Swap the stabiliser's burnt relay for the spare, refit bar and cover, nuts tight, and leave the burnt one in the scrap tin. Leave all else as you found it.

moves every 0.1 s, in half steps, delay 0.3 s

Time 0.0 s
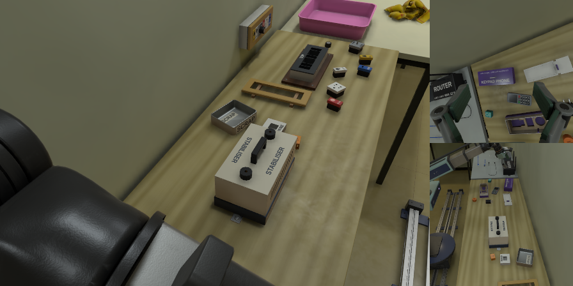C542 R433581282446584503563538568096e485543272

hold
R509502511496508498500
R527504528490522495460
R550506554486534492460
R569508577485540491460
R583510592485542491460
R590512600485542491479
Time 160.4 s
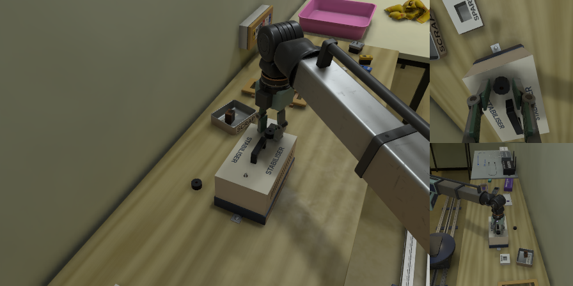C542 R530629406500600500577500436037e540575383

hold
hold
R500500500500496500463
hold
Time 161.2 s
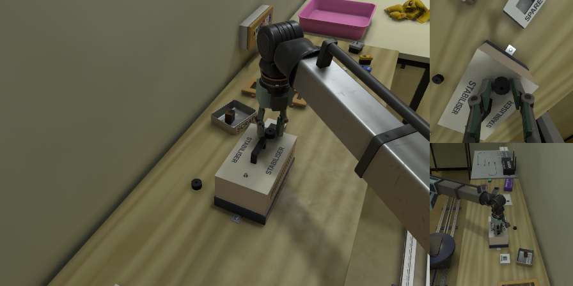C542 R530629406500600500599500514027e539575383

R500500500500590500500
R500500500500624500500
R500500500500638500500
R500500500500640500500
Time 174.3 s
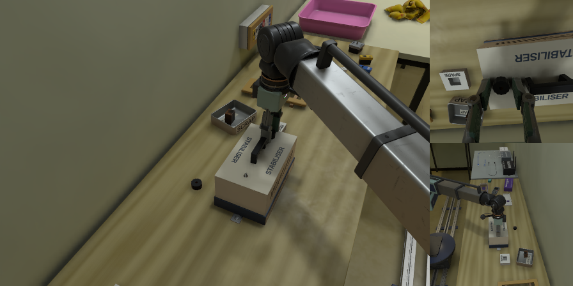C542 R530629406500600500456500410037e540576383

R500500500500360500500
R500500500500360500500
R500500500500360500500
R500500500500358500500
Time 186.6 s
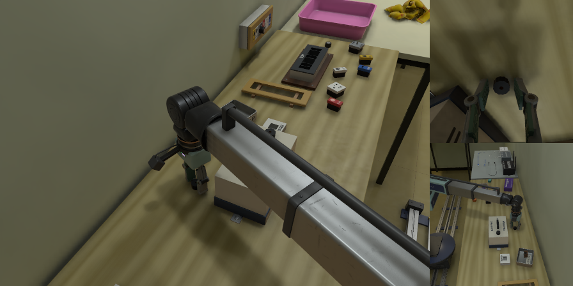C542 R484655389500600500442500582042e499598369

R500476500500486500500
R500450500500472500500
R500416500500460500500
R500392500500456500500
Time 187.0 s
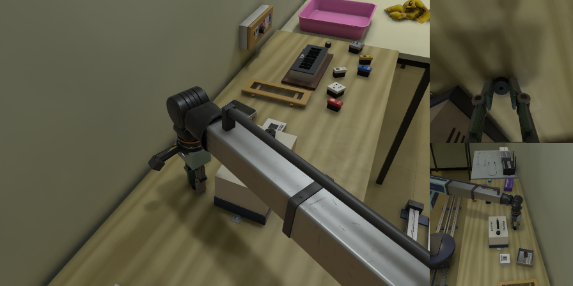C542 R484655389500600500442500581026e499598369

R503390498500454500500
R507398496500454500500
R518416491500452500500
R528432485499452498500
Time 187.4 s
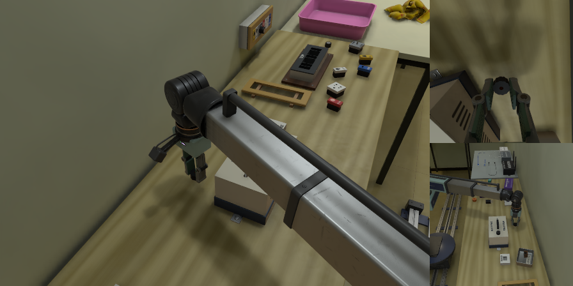C542 R484644389500600500427500569026e499588369

R542448476499452498500
R555464471500452500500
R574476459500452500500
R590486451500452500500
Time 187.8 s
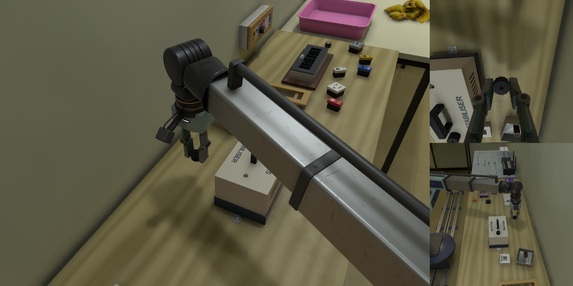C542 R487628388500600500411500546026e501574367

R598494446500452500500
R595502448499452498500
R575512458499454498500
R553522472499454498500
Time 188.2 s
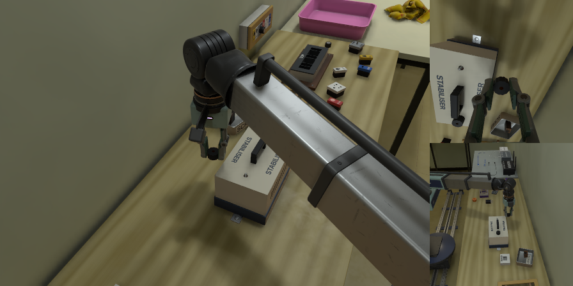C542 R498623382500600500402500519026e512570361

R527524486500452500500
R511518495500454500500
R502510499500468500500
R500504500
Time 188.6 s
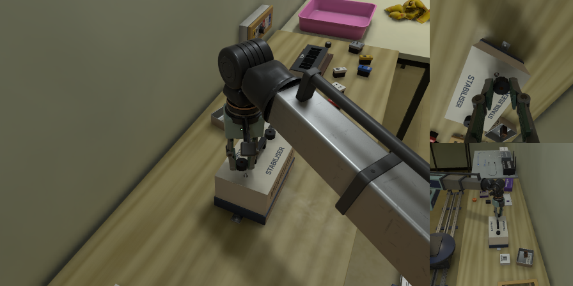C542 R511624374500600500400500492026e524572353

hold
hold
hold
R500502500
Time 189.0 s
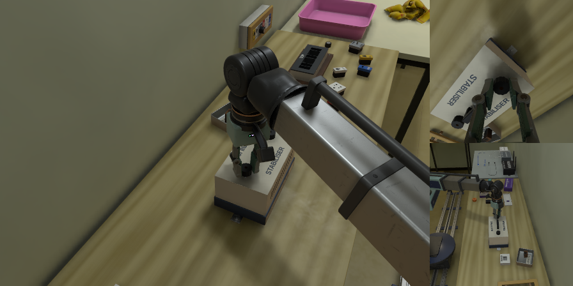C542 R513627373500600500404500471026e526574352

R500504500
R500506500
R500508500
R500510500
R500512500500506500500
R500508500500540500500
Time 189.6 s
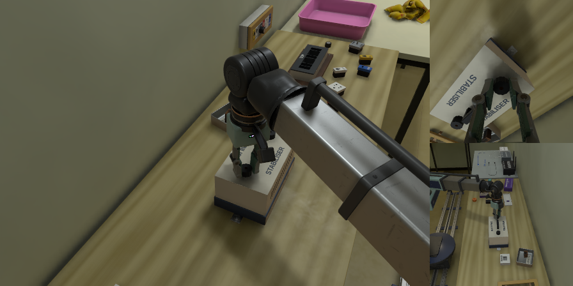C542 R513627373500600500404500471026e526574352

R500504500500580500500
R500504500500612500500
R500504500500626500500
R500504500500630500500
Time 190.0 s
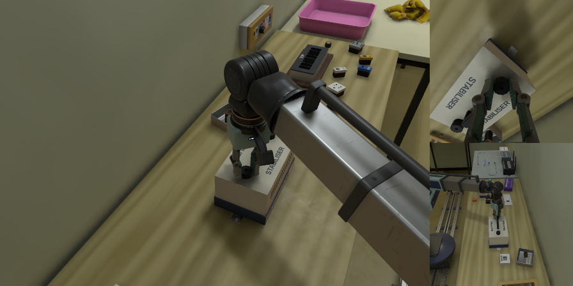C542 R513628373500600500403500476026e526575352

R500504500500630500500
R500504500500630500500
R500504500500630500500
R500504500500630500500
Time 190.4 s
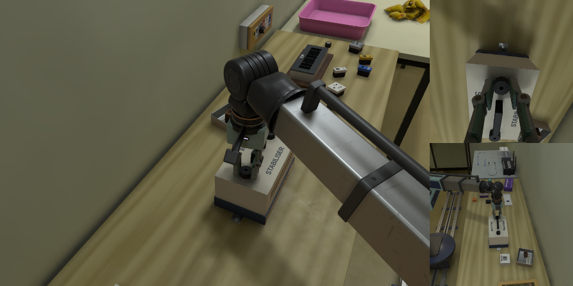C542 R513628373500600500409500542026e526575352

R500504500500630500500
R500504500500630500500
R500504500500630500500
R500504500500630500500
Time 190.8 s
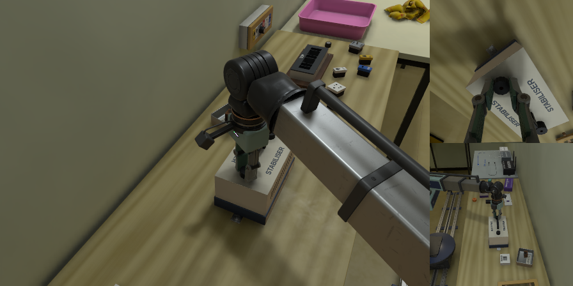C542 R513628373500600500462500593026e526575352

R500504500500624500500
R500504500500588500500
R500504500500548500500
hold
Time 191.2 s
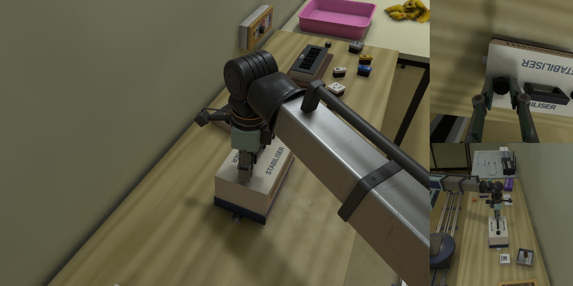C542 R513629373500600500535500594026e526575352

hold
hold
R500504500500498500511
R500504500500488500500
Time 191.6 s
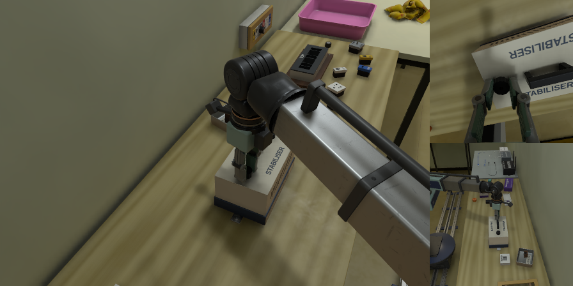C542 R513629373500600500568500573026e526575352

R500504500500450500500
R500500500500408500500
R500500500500376500500
R500500500500364500500
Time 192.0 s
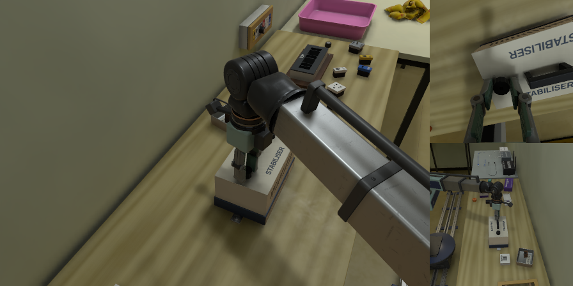C542 R513629373500600500567500574036e526576352

R500500500500360500500
R500500500500360500500
R500500500500360500500
R500500500500360500500
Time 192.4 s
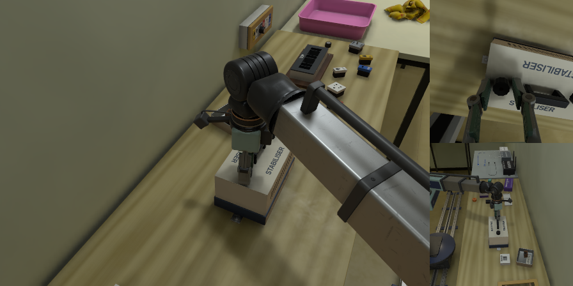C542 R513629373500600500512500599037e526576352

R500500500500358500500
R500498500500358500500
R500498500500360500500
R500500500500360500500
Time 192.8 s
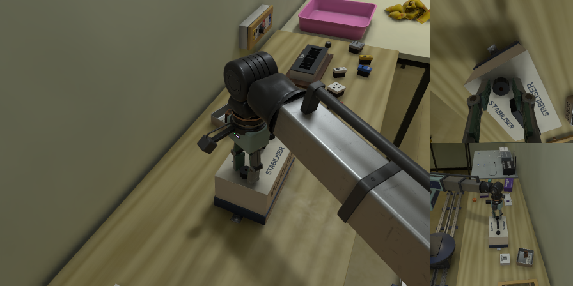C542 R513629373500600500436500577037e526576352

R500500500500360500500
R500500500500360500500
R500500500500360500500
R500500500500360500500
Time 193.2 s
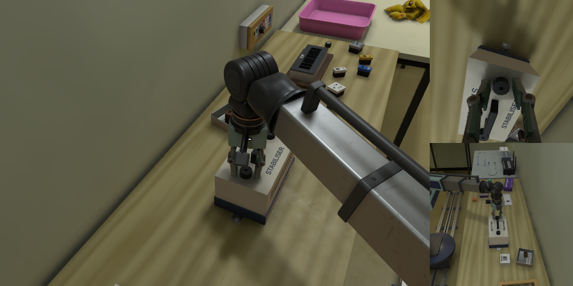C542 R513629373500600500400500506037e526576352

R500500500500360500500
R500500500500360500500
R500500500500360500500
R500500500502358499500
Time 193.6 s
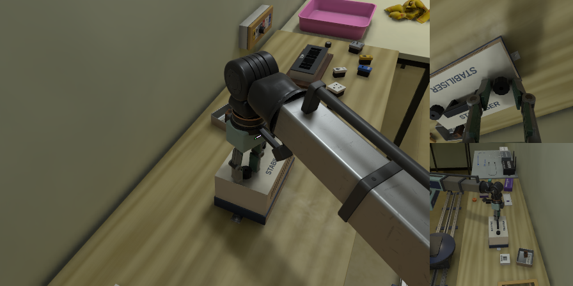C542 R513629373500600500427500431037e526576352

R500500500502358499500
R500500500500360500500
R500500500500360500500
R500500500500360500500
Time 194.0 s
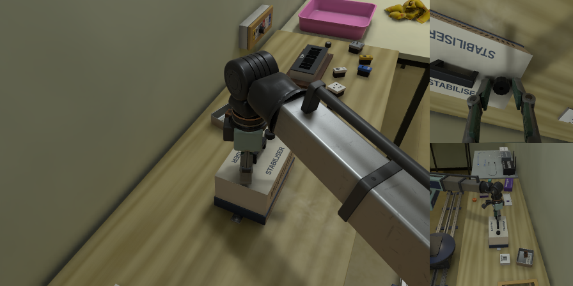C542 R513629373500600500500500400037e526576352

R500498500500360500500
R500498500500360500500
R500500500500360500500
R500500500500366500500
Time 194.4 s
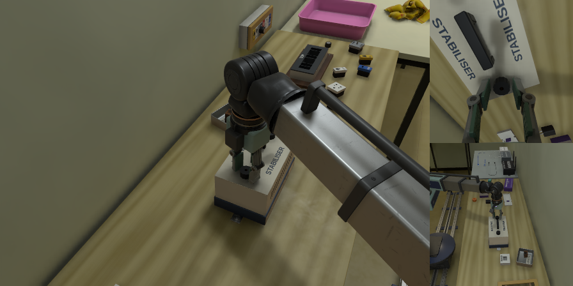C542 R513629373500600500573500432037e526576352

R500500500500404500500
hold
hold
R500500500500496500463
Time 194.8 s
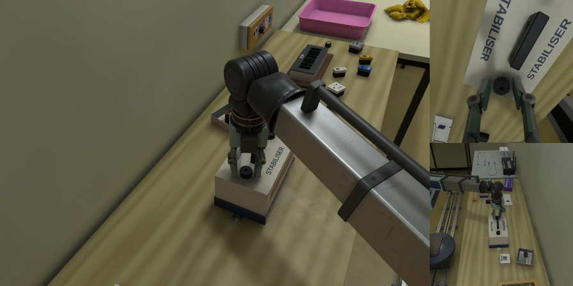C542 R513629373500600500600500506037e526576352

hold
hold
hold
hold
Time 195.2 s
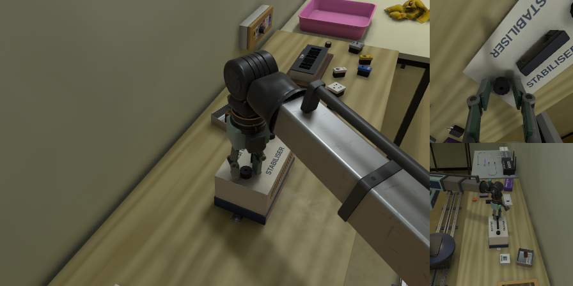C542 R513629373500600500596500528037e526575352

hold
R500500500500508500500
R500500500500546500500
R500500500500590500500
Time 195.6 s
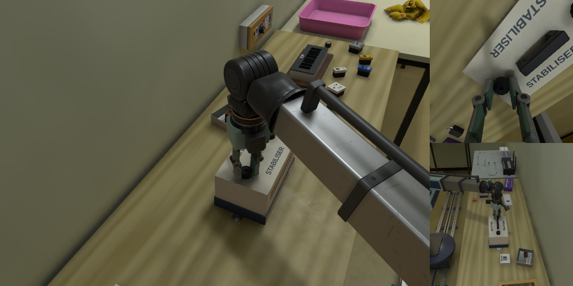C542 R513629373500600500596500529026e526575352

R500500500500624500500
R500500500500636500500
R500500500500640500500
R500500500500642500500
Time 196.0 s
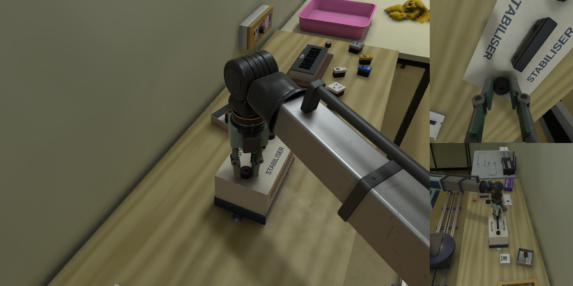C542 R513629373500600500600500498026e526575352

R500500500500642500500
R500500500500642500500
R500500500500640500500
R500500500500640500500
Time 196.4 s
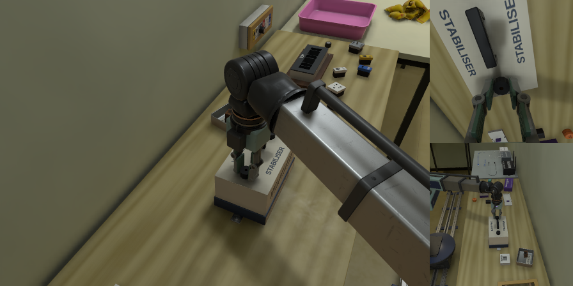C542 R513629373500600500567500426026e526575352

R500500500500642500500
R500500500500642500500
R498500501500642500500
R498500501500642500500
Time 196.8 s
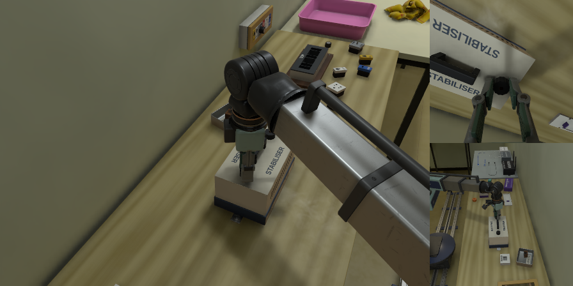C542 R513629373500600500492500400026e526576352

R498500501500642500500
R500500500500642500500
R500500500500640500500
R500500500500640500500
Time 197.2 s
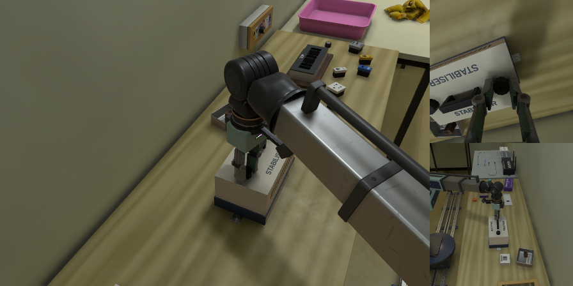C542 R513629373500600500421500438026e526576352

R500500500500642500500
R500500500500642500500
R500500500500642500500
R500500500500642500500
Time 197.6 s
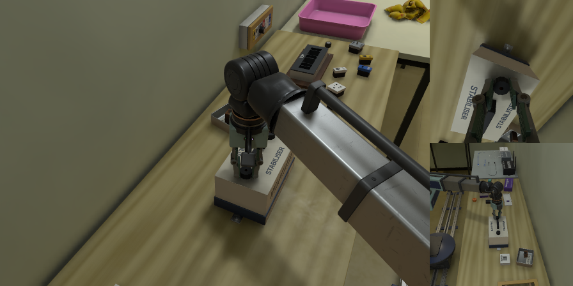C542 R513629373500600500401500515026e526576352

R500500500500642500500
R500500500500642500500
R500500500500640500500
R500500500500640500500
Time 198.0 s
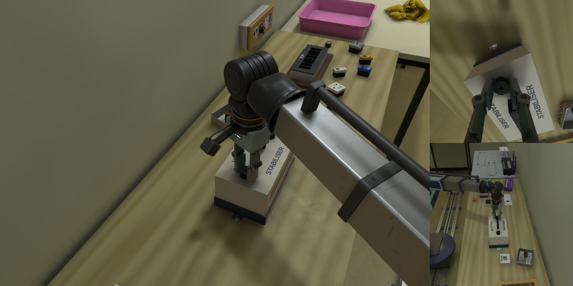C542 R513629373500600500444500583026e526576352

R500500500500640500500
R500500500500634500500
R500500500500596500500
R500500500500552500500
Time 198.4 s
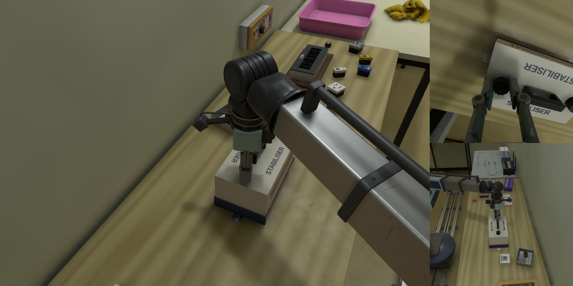C542 R513629373500600500523500597026e526576352

hold
hold
hold
hold
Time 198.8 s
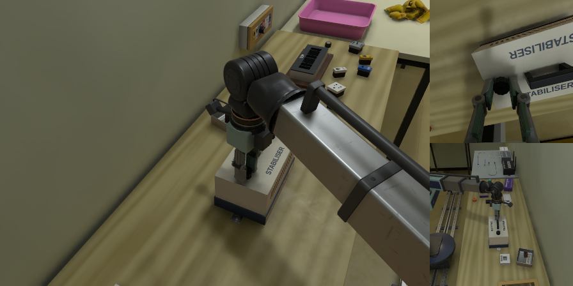C542 R513629373500600500568500573026e526576352

R500500500500498500511
R500500500500486500500
R500500500500448500500
R500500500500406500500
R500500500500376500500
R500500500500364500500
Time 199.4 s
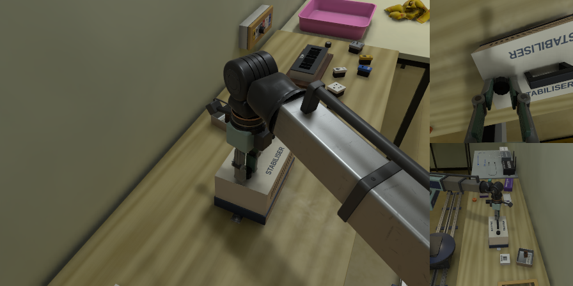C542 R513629373500600500567500574030e526576352

R500500500500362500500
R500500500500360500500
R500500500500360500500
R500500500500360500500
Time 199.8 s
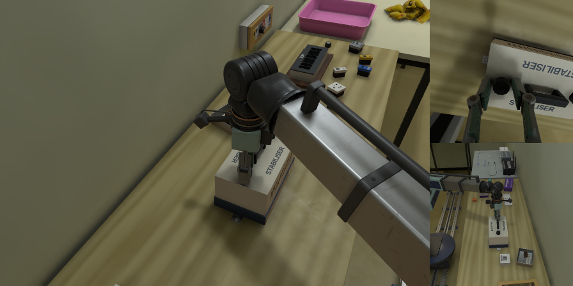C542 R513629373500600500512500599037e526576352

R500500500500360500500
R500500500500358500500
R500500500499358498500
R500500500499360498500
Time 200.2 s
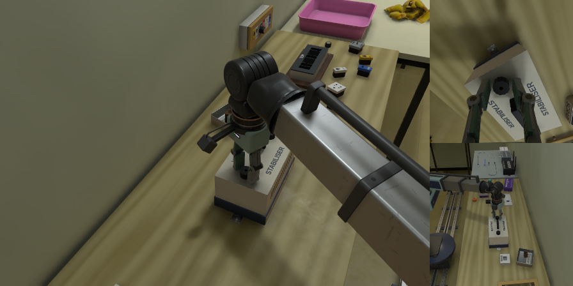C542 R513629373500600500436500577037e526576352

R500500500500360500500
R500500500500360500500
R500500500500360500500
R500500500500360500500
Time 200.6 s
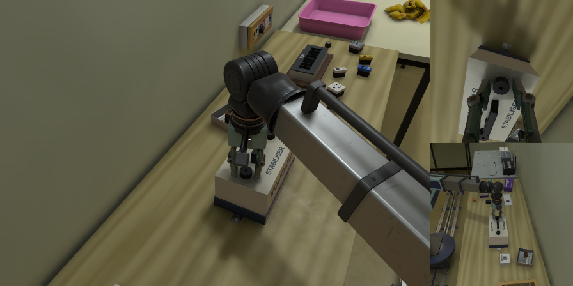C542 R513629373500600500400500506037e526576352

R500500500500358500500
R500500500500358500500
R500500500500360500500
R500500500500360500500
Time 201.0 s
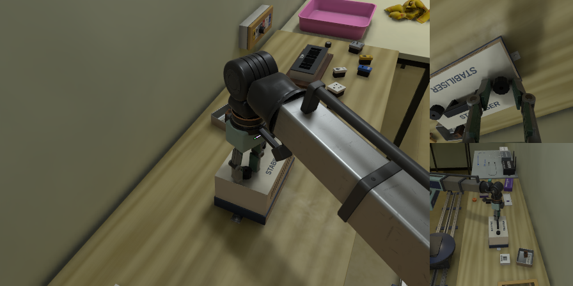C542 R513629373500600500427500432037e526576352

R500500500500360500500
R500500500500360500500
R500500500500360500500
R500500500500360500500
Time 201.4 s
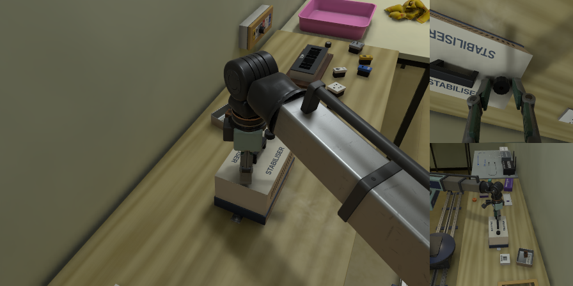C542 R513629373500600500500500400037e526576352

R500500500500358500500
R500500500500358500500
R500500500500358500500
R500500500500368500500
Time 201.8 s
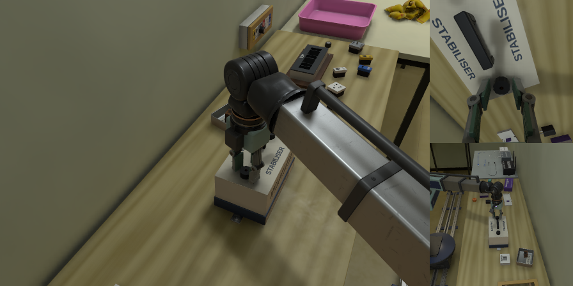C542 R513629373500600500573500432037e526576352

R500500500500406500500
R500500500500450500500
R500500500500482500500
R500500500500496500463
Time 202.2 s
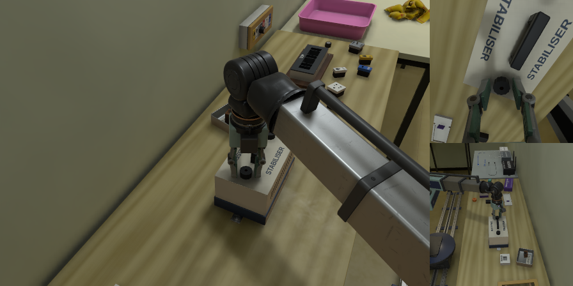C542 R513629373500600500600500507037e526576352

hold
hold
hold
hold
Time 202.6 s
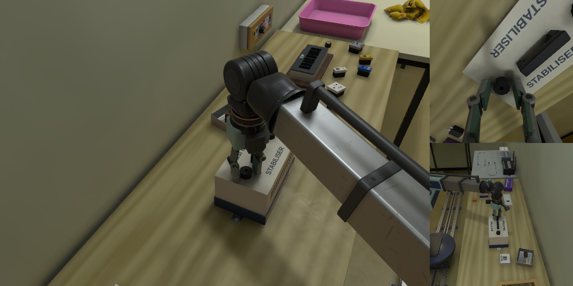C542 R513629373500600500596500529037e526576352

hold
R500500500500508500500
R500500500500546500500
R500502500500590500500
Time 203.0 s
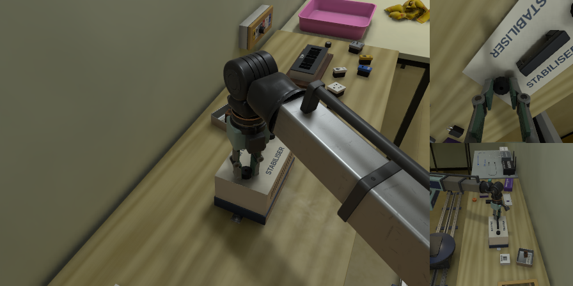C542 R513629373500600500596500528026e526576352

R500502500500622500500
R500502500500636500500
R500502500500640500500
R500502500500642500500
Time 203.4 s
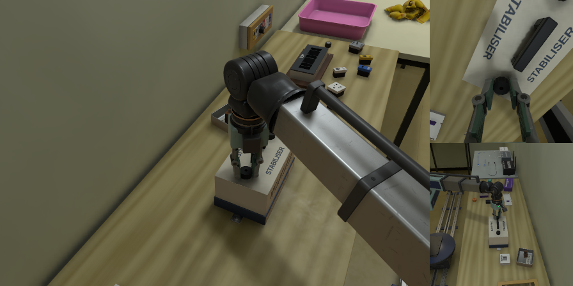C542 R513629373500600500600500498026e526576352

R500502500500642500500
R500502500500642500500
R500502500500640500500
R500502500500640500500
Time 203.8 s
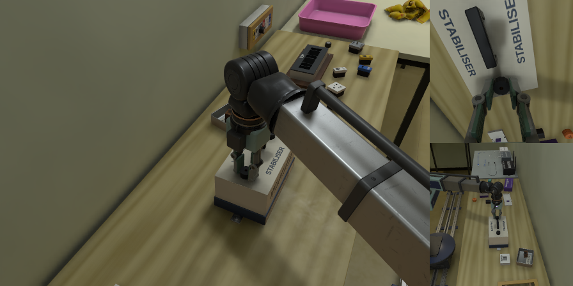C542 R513629373500600500568500426026e526576352

R500502500500642500500
R500502500500642500500
R500502500500642500500
R500500500500642500500
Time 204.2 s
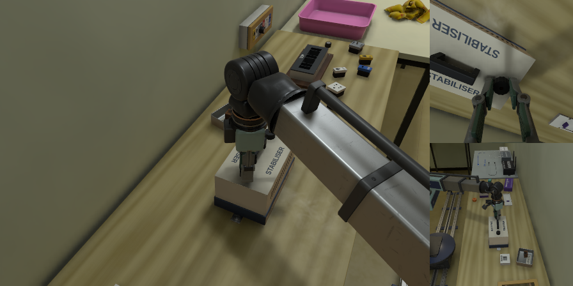C542 R513629373500600500492500400026e526576352

R500500500500642500500
R500502500500642500500
R500502500500640500500
R500502500500640500500
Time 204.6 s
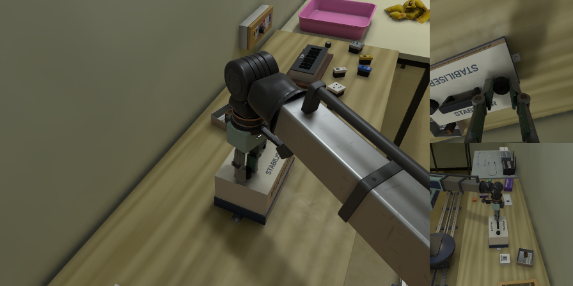C542 R513629373500600500421500438026e526576352

R500502500500640500500
R500500500500642500500
R500502500500642500500
R500502500500642500500
